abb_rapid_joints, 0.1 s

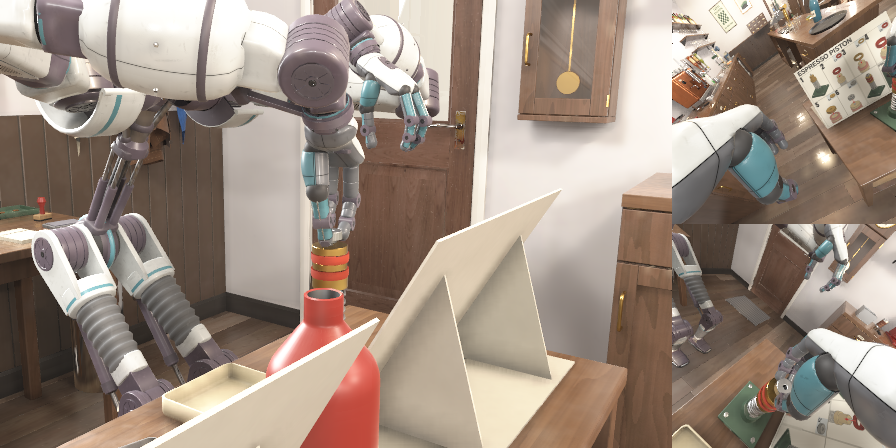R joints 140 57 -114 98 -46 68 106, 679 -248 213, 0 -2 -100, -21 98 -1, 20, tips 19 36 153, 34 76 154, 9 78 154. L joints 112 51 -63 139 64 -103 79, 566 127 308, 0 0 -100, -100 -1 0, 57, tips 21 -20 153, 30 -96 155, 6 -97 155. Torso joints 384. Base. Camera 1177 -997 408, -53 82 -20, 84 55 1
T_ROB_R: MoveAbsJ [139.7,56.9,-114.2,97.8,-45.7,67.5,106.1], vmax, fine, tool0;
T_ROB_R: g_MoveTo 20.4;
T_ROB_R: Set_thumb [18.8,35.9,153.2];
T_ROB_R: Set_index [34.3,75.7,154.1];
T_ROB_R: Set_middle [9.3,77.8,153.9];
T_ROB_L: MoveAbsJ [112.0,51.4,-62.7,139.4,63.8,-103.2,78.7], vmax, fine, tool0;
T_ROB_L: g_MoveTo 56.6;
T_ROB_L: Set_thumb [21.3,-19.5,153.4];
T_ROB_L: Set_index [30.1,-96.3,154.7];
T_ROB_L: Set_middle [6.2,-96.8,154.6];
Set_torso [384.1];
Set_base [0.0,0.0,0.0];

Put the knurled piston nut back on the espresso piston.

T_ROB_R: MoveAbsJ [143.8,61.6,-118.7,104.8,-52.2,53.0,127.3], vmax, fine, tool0;
T_ROB_R: g_MoveTo 5.7;
T_ROB_R: Set_thumb [24.3,72.0,139.7];
T_ROB_R: Set_index [31.2,60.1,148.3];
T_ROB_R: Set_middle [8.3,62.5,147.7];
T_ROB_L: MoveAbsJ [111.8,51.4,-62.9,139.4,63.5,-103.1,78.6], vmax, fine, tool0;
T_ROB_L: g_MoveTo 57.0;
T_ROB_L: Set_thumb [21.3,-19.0,153.4];
T_ROB_L: Set_index [30.1,-96.7,154.9];
T_ROB_L: Set_middle [6.3,-97.2,154.5];
Set_torso [385.7];
Set_base [-0.1,0.0,0.0];
